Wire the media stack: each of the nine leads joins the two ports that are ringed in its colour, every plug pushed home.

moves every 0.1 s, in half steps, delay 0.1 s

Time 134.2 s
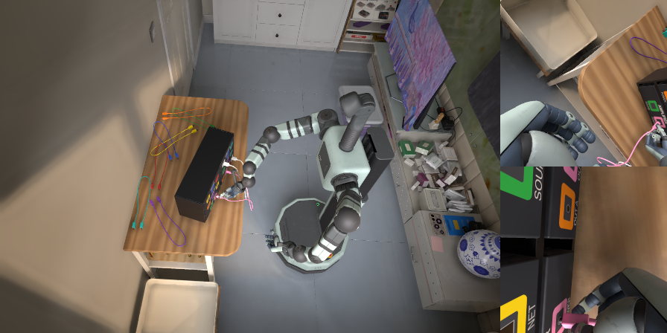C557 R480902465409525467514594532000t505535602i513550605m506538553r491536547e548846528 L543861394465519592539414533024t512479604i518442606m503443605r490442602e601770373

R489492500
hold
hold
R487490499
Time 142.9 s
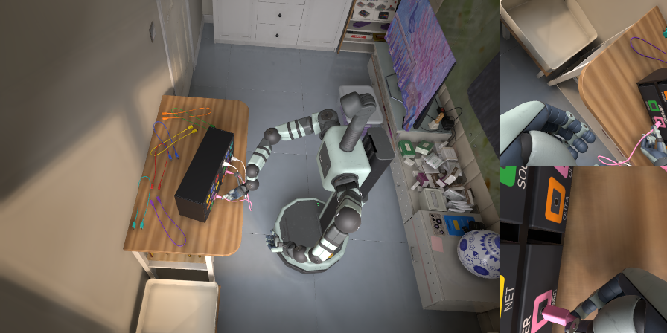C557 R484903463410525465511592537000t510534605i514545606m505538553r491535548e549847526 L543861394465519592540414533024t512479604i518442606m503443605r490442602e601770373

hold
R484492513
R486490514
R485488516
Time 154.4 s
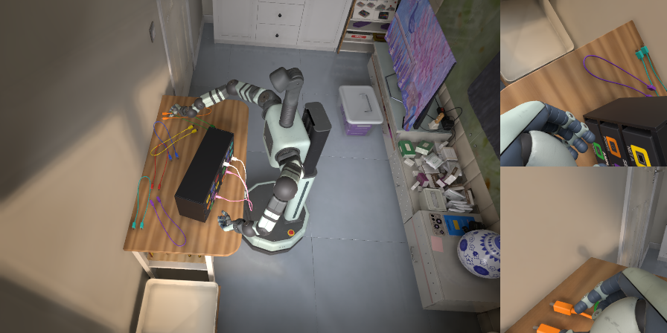C557 R395902610425566491488500599013t513522605i513557605m505537562r492534555e497844612 L487861417454519586535414538024t512479604i518442606m503443605r490442602e548771403

R465528501500492500500
R474530500
R489528500
R500522500
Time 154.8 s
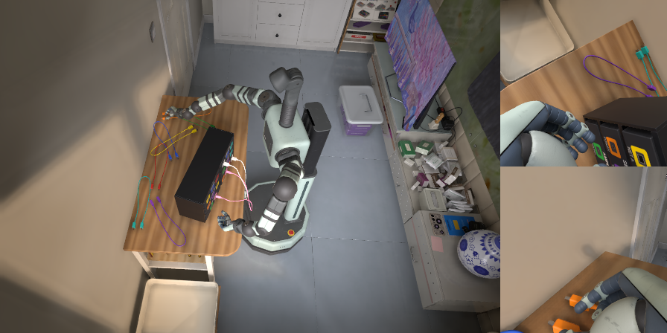C557 R389908610426566487484500599013t513522605i513557605m505537562r492534555e492847605 L487861417454519586535414538024t512479604i518442606m503443605r490442602e548771403

R503518499500498500500
R502510501
R502506501
hold
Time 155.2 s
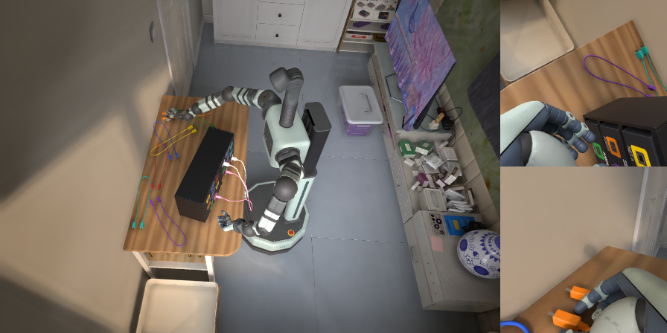C557 R388911610426566487483500599013t513522605i513557605m505537562r492534555e491849603 L487861417454519586535414538024t512479604i518442606m503443605r490442602e548771403

hold
R503504499500500500500
Rt498500500
hold
hold
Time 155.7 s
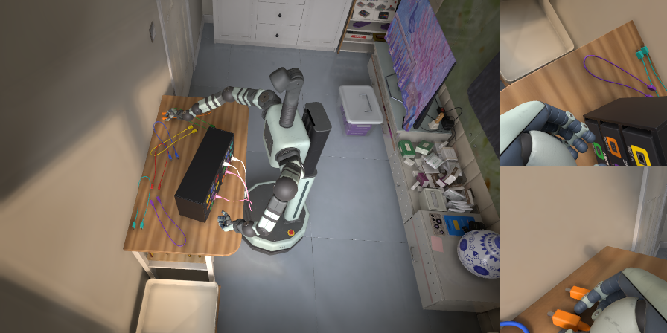C557 R388911610425565487483500599013t514522605i513557605m505537562r492534555e491849603 L487861417454519586535414538024t512479604i518442606m503443605r490442602e548771403

R502502501500498500500t499504500i500496500
R502500501500496500500t499506500i500495500
Ri500495500
Rt499506500i500494500
Rt499506500i500494500
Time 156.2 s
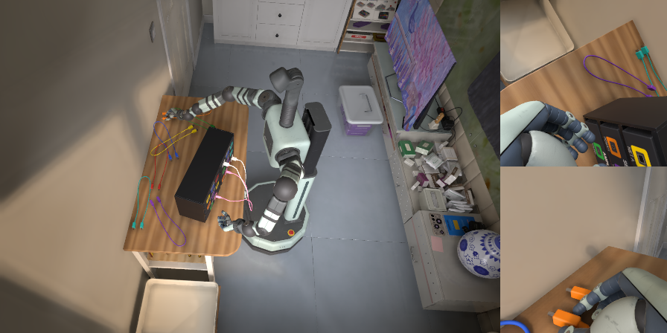C557 R388911610425565486481500598007t514526605i513553606m505537562r492534555e492849603 L487861417454519586535414538024t512479604i518442606m503443605r490442602e548771403

Rt499506500i501494500
Rt499502499i500496499
Rt499508497i501492497
Rt500513495i502487495m500500497r500500497
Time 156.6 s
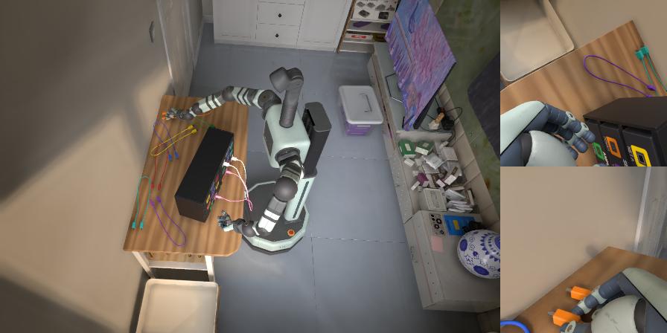C557 R388911610425565486481500598002t514529605i513550606m505537562r492534555e492849603 L487861417454519586535414538024t512479604i518442606m503443605r490442602e548771403

Rt501517494i503484494
R504498501
R502492501m500500497r500500498
R502482501t500511496i501489496r500500498
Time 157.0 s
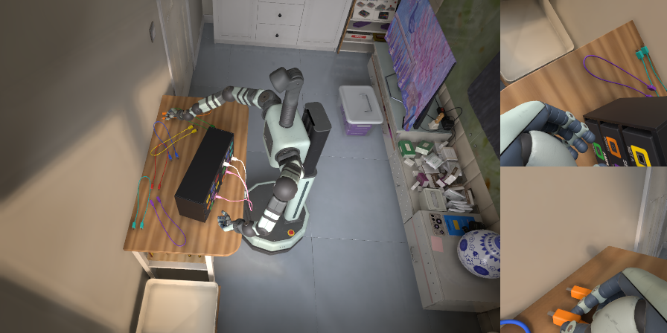C557 R389911610426565486481500598001t514530605i514549606m505537559r492534552e492849604 L487861417454519586535414538024t512479604i518442606m503443605r490442602e548771403

R502470501500500500500t500508498i500492498m500500497r500500498
R502460501r500500498
R501452498i501492497m500500498r500501498
R502460501m500500498
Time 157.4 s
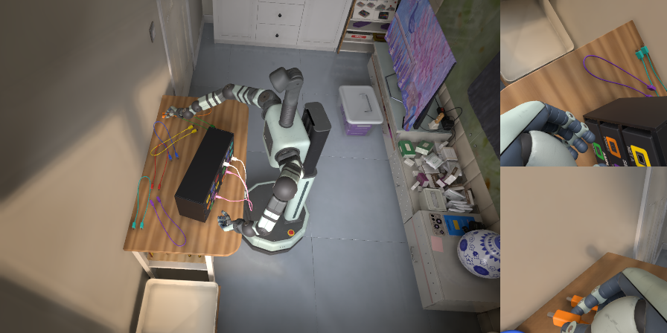C557 R388905610426565486481500598001t513529605i513550606m505537556r492534550e493845607 L487861417454519586535414538024t512479604i518442606m503443605r490442602e548771403

R502472501
hold
hold
R502498501
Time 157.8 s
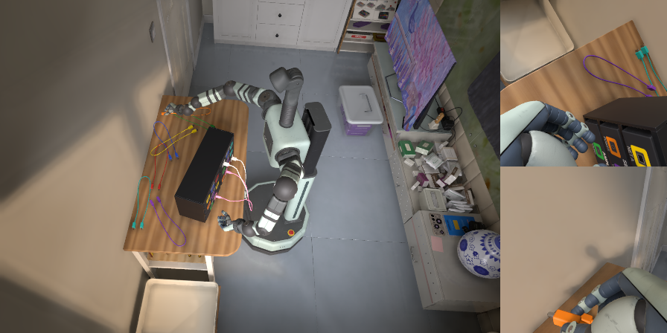C557 R388900610426565486481500598001t513529605i514549606m505537554r492535549e493843609 L487861417454519586535414538024t512479604i518442606m503443605r490442602e548771403

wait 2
R503498499
R507496499498500499500
R518492499494500498500t502508497
R533484498488500497500
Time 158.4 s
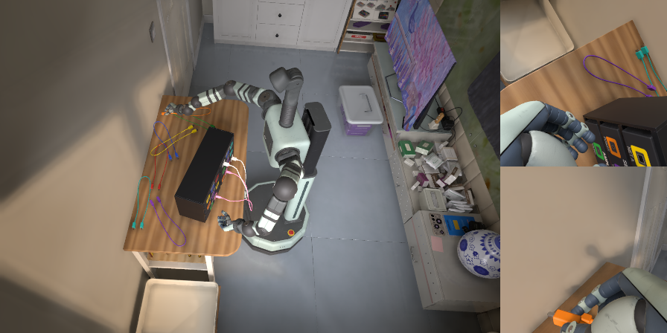C557 R390899610426566485481502598001t513529605i514549606m505537554r492535549e494843610 L487861417454519586535414538024t512479604i518442606m503443605r490442602e548771403

R551472497482500497500
R568466493475500497500
R580460489470500494500t501509497r500501499e555470550
R588460484466500493500t501511497i501490497
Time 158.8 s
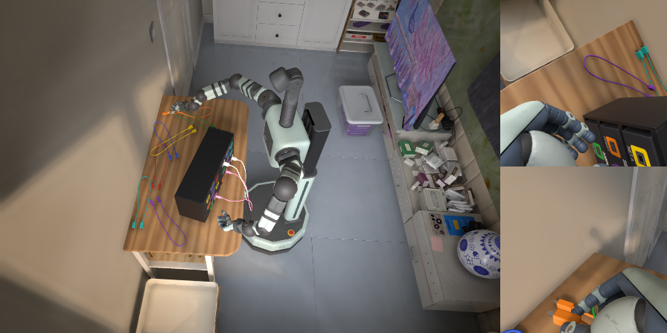C557 R401894608428564475482517597001t514529605i514549606m505537554r492535549e501838618 L487861417454519586535414538024t512479604i518442606m503443605r490442602e548771403

R588464480465500495500t501512496i501489496m500500499
R586470470465500495500t501513496i501487496r500500499
R584474463464500494500t501514495i502485494
R583480454463500496500t502516495i503484494
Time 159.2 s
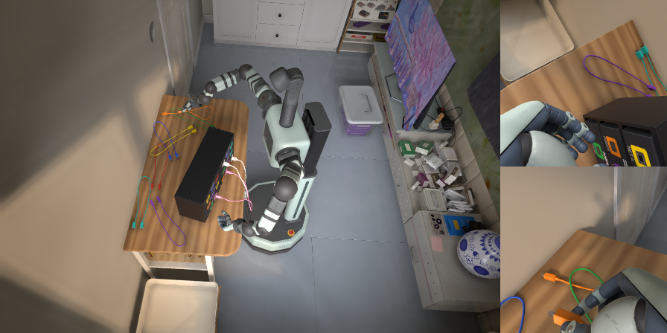C557 R420886602430559459483541589001t514530604i513549606m505537554r492536548e514829627 L487861417454519586535414538024t512479604i518442606m503443605r490442602e548771403

R579488448463500496500m500501499
R576492440463500496500
R573496437464498498500t501516494
R570500433466498499500t501513495i502486495
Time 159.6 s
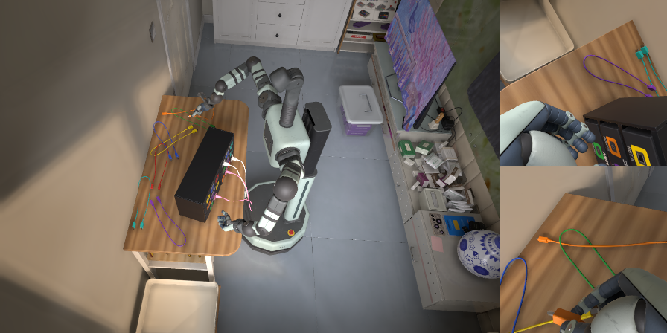C557 R437883590431547445484565575001t515530605i514549606m505538553r492536547e524819632 L487861417454519586535414538024t512479604i518442606m503443605r490442602e548771403

R567502430466498499500t500509497i501491497
R562502432468498498500t500507497i500492497
R554502440470500499500t500507498m500499501
R542502454478500500500t499508497i501491497r500500501
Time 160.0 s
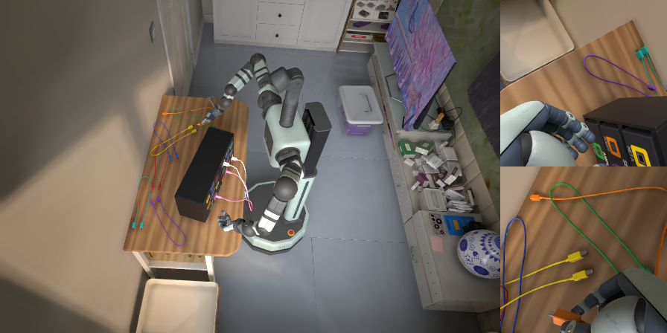C557 R451884574433533434484581556002t514529605i513549606m505538553r492536547e530814633 L487861417454519586535414538024t512479604i518442606m503443605r490442602e548771403

R527502470485498500500t499508498
R516502483491498501500
R507500494
hold
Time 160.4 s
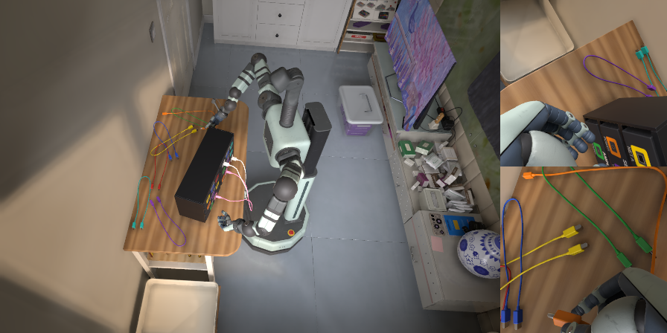C557 R456884568433526431484586548002t513529605i513549606m506537554r492536548e531813633 L487861417454519586535414538024t512479604i518442606m503443605r490442602e548771403

hold
B498502499
B491506497
R504498500 B480513494
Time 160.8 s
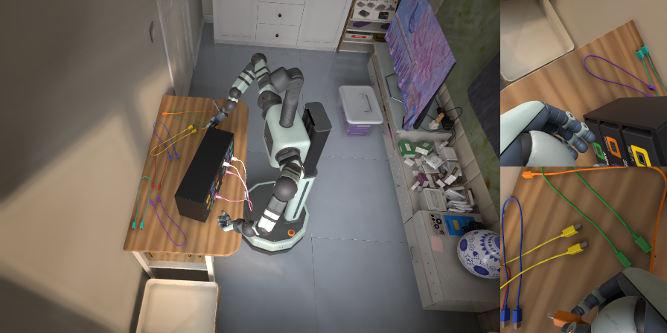C557 R456884568433526431484586548002t513529605i513549606m506537554r492536548e531813633 L487861417454520587535414538024t512479604i518442606m503443605r490442602e548771403

B470520490
B462526487
B455530485
B451533484
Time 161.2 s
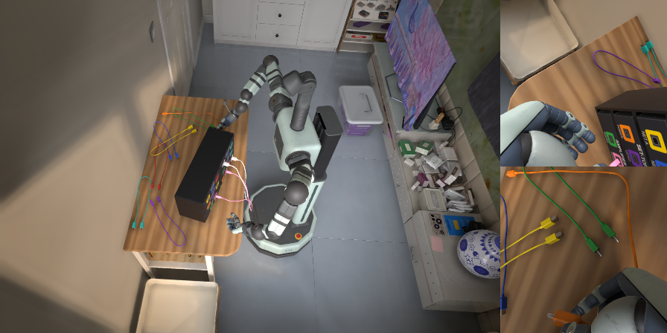C557 R475884566431526433485586549002t513529605i513549606m506537554r492536548e548813629 L500860413457519588536414537024t512479604i518442606m503443605r490442602e559770398

B448535482
B447536482
B448536482
B451534483
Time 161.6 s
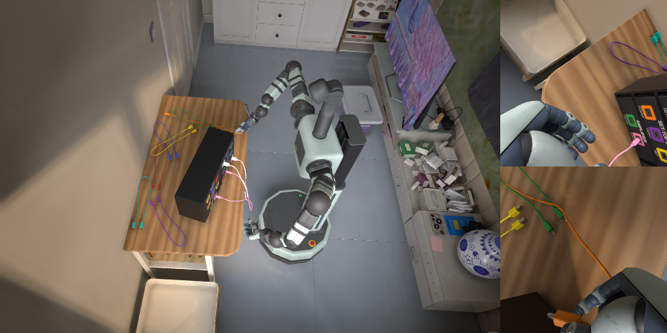C557 R503884560427526437488586549002t513529605i513549606m506537554r492536548e579813620 L520861407461519590538414535024t512479604i518442606m503443605r490442602e577771389

B457529485
B463525488
B472519491
B481513493
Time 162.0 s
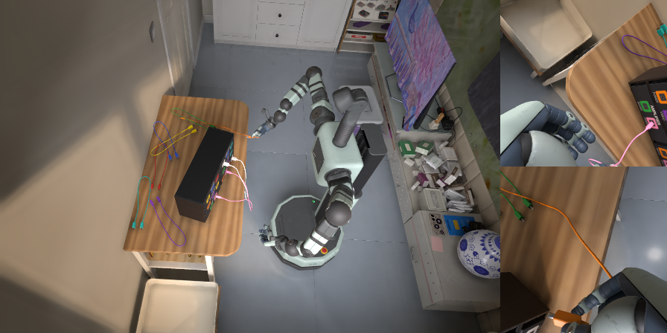C557 R527884554424526440490586550002t513529605i513549606m506537554r492536548e609813608 L538861399466519592540414533024t512479604i518442606m503443605r490442602e596771378

B491506497
hold
hold
hold
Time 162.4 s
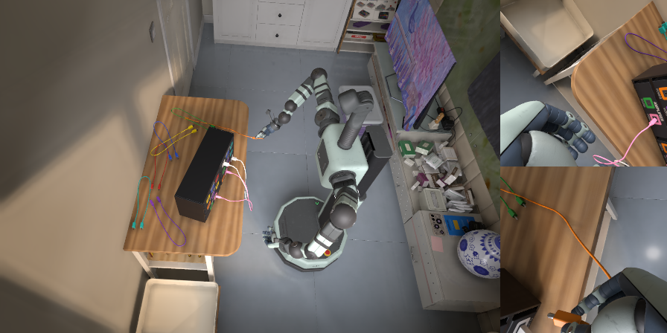C557 R530884553424526441490586550002t513529605i513549606m506537554r492536548e613813607 L539861399466519592540414533024t512479604i518442606m503443605r490442602e598771376

hold
hold
hold
hold
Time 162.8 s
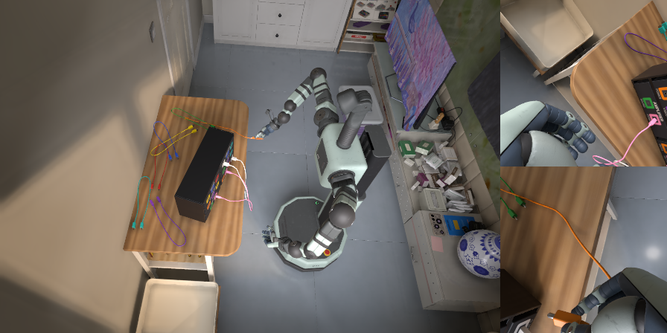C557 R530884553424526441490586550002t513529605i513549606m506537554r492536548e613813607 L539861399466519592540414533024t512479604i518442606m503443605r490442602e598771377

hold
hold
hold
R505500487494500504500
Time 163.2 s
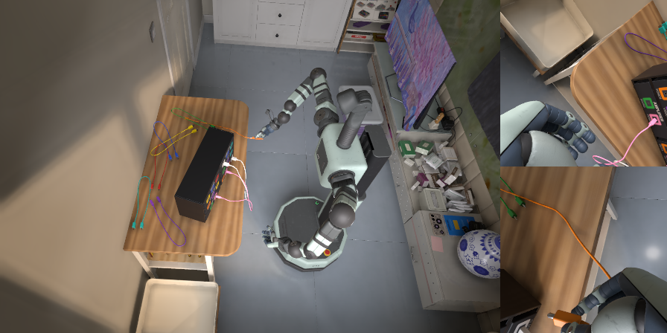C557 R529884553424526441491586550002t513529605i513549606m506537554r492536548e613813607 L539861399466519592540414533024t512479604i518442606m503443605r490442602e598771377

R509502473488500508500
R512506455478500511500
R513510436470500516500
R516512418463500522500
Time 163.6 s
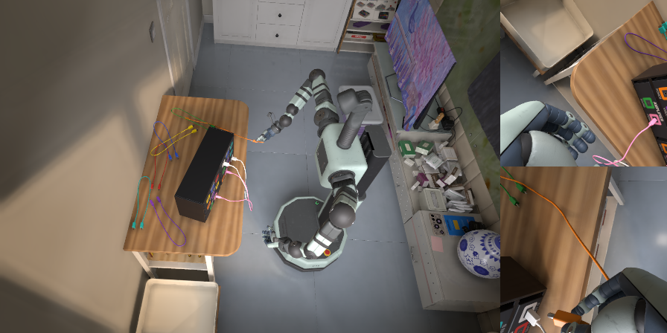C557 R531885546423514438485591539002t512529605i513549606m506537554r492536548e612815607 L539861399466519592540414533024t512479604i518442606m503443605r490442602e598771377

R515512409460498525500
R510514407458498524500t501509497i501491497m500500501
R501516406461500521500
R491518404467502517500e460620454
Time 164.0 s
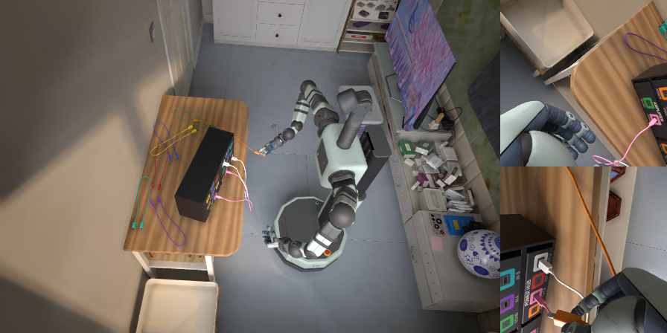C557 R533887526424482437469594511001t513529605i513549606m506537554r492536548e602833605 L539861399466519592540414533024t512479604i518442606m503443605r490442602e598771377

R482520406472502510500e466612441
R467522416478506500500t501508498
R453522425486508492500
R440524435494510483500t501509497
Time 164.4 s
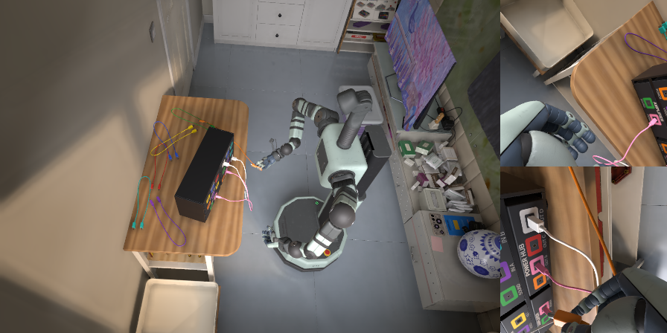C557 R527892507423467445465593494001t513529605i513549606m506537554r492536548e594857593 L539861399466519592540414533024t512479604i518442606m503443605r490442602e598771377

R430526444500512474500
R426524455502514468500t501511497i502489497m500500499r500500499e441510454
R426522464505514465500t501512496i502488496e441498459
R433518473508512469500t501514496i502486495e444492462
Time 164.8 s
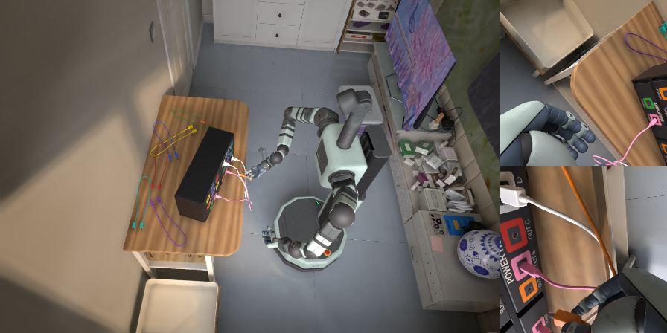C557 R511898495414483453483598496001t513530605i513549606m506537554r492536548e582864581 L539861399466519592540414533024t512479604i518442606m503443605r490442602e598771377

R441514480508510471500t501515495i502485494
R453512488506508474500t502516494i503483493m500501499
R464510492506506481500
R477508493504502484500
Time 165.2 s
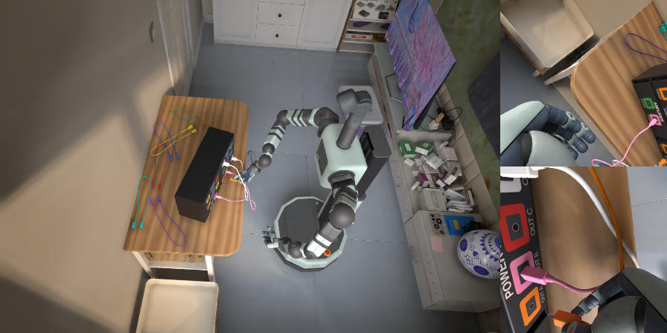C557 R498902491409505459504600502001t512530605i513549606m506538553r492536547e570863571 L539861399466519592540414533024t512479604i518442606m503443605r490442602e598771377

R487504495502502490500t502514495i503486495
Rt501510497i502490497
R501500503501500498500t501508498i501492498
Rm500499501
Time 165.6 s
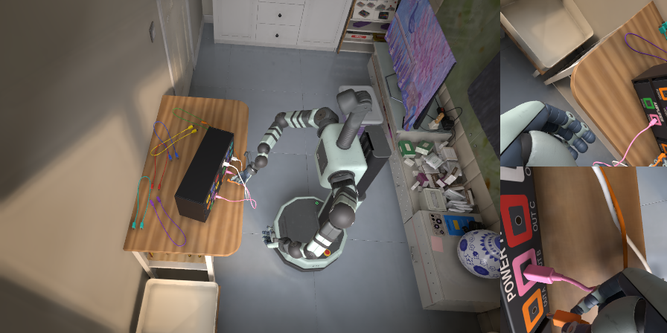C557 R496903490409509460509600503001t512530605i514549606m506538553r492536547e568863569 L539861399466519592540414533024t512479604i518442606m503443605r490442602e598771377

Ri501491497r500500501
Ri502490497
hold
hold
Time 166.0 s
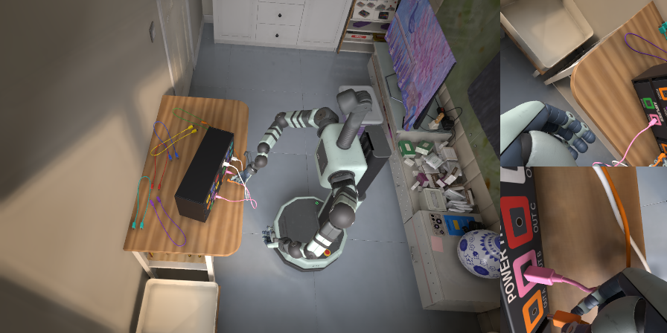C557 R496903490409510460509600503001t512529605i514549606m506537553r492536548e568863569 L539861399466519592540414533024t512479604i518442606m503443605r490442602e598771377

R502498501
R500498500
R497498501
R492498503499498497500
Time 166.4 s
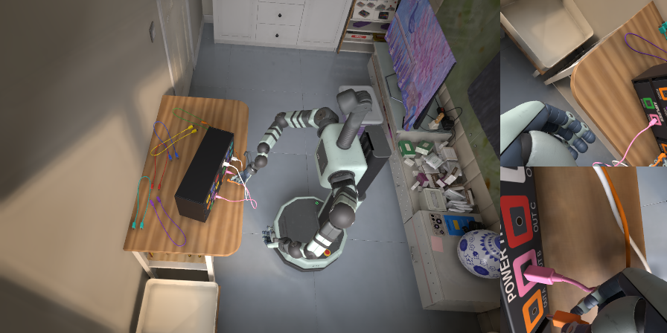C557 R496903490409510460509600503001t512529605i514549606m506537554r492536548e568863569 L539861399466519592540414533024t512479604i518442606m503443605r490442602e598771377

R487498506497498497500
R489498506497500497500
R491500505499500497500
R494498504
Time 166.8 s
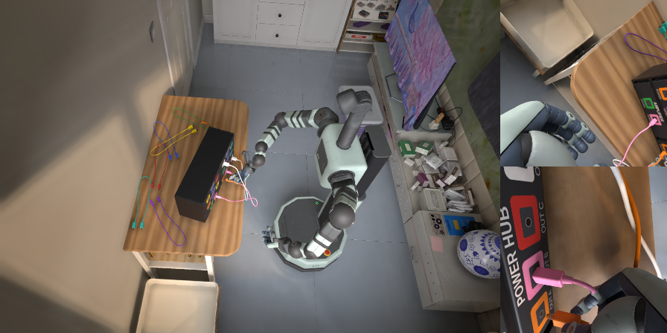C557 R493903491409511460512599502001t512529605i514549606m506537554r492536548e567862568 L539861399466519592540414533024t512479604i518442606m503443605r490442602e598771377

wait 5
R501498503
hold
R501498503
hold
hold
R501500503501500498500
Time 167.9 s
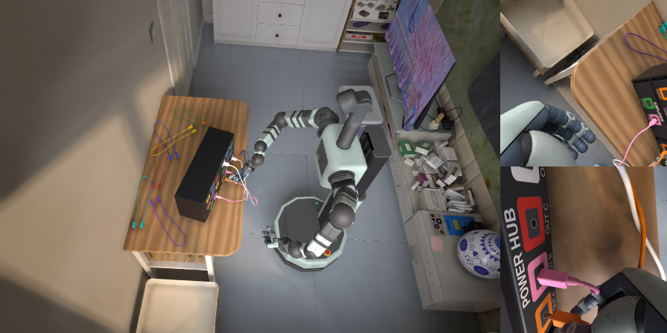C557 R493903492409512459512599502001t512529605i514549606m506537554r492536548e567862568 L539861399466519592540414533024t512479604i518442606m503443605r490442602e598771377

R499500502499500497500
R497498501
R497498503
R494498504
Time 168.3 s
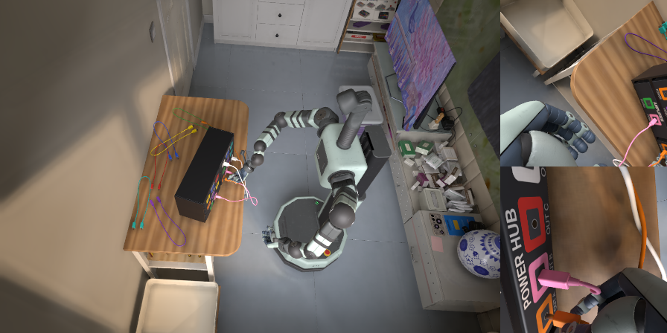C557 R492903492409513459513599501001t512529605i514549606m506537554r492536548e566862568 L539861399466519592540414533024t512479604i518442606m503443605r490442602e598771377

R494498504
R491498505t501510497m500500501
R491496507t502511497i501488496
R491496507t502513496i501487495m500501500r500500499
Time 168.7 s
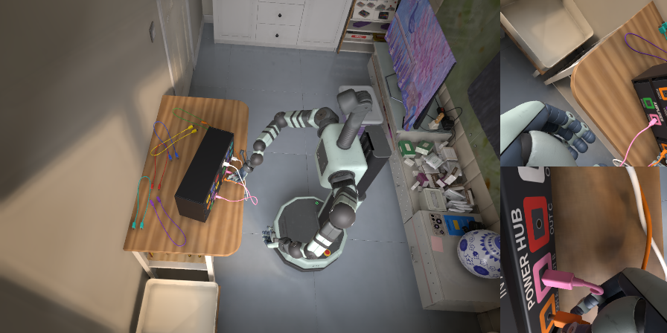C557 R491903492410513459513599501001t511530605i514549606m506537554r492536548e566861568 L539861399466519592540414533024t512479604i518442606m503443605r490442602e598771377

Rt503514495i502485494m500501499
Rt504515495i503484494
Rt504517494i503482493
Rt505520492i504479491
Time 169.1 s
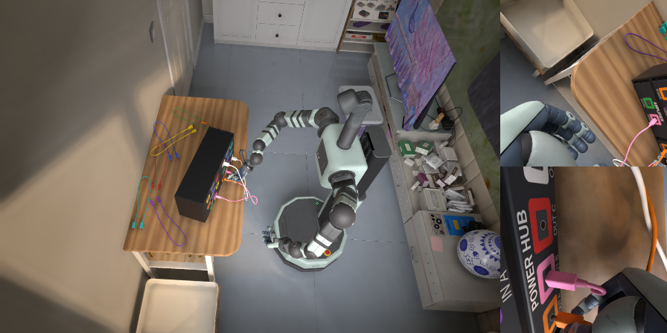C557 R491903492410513459513599501001t510531604i513549606m506538553r492536547e566861568 L539861398466519592540414533024t512479604i518442606m503443605r490442602e598771377

R491496505t506528487i506471485
R489494506t507530485i507469483
R486494507i507468482
R484492508
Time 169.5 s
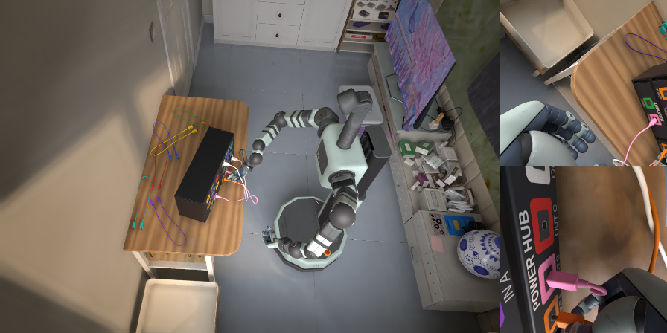C557 R490902493410513459514599501000t509532604i513549606m506538553r492536547e566861568 L539861398466519592540414533024t512479604i518442606m503443605r490442602e598771377

R481490510
R480490511
hold
hold
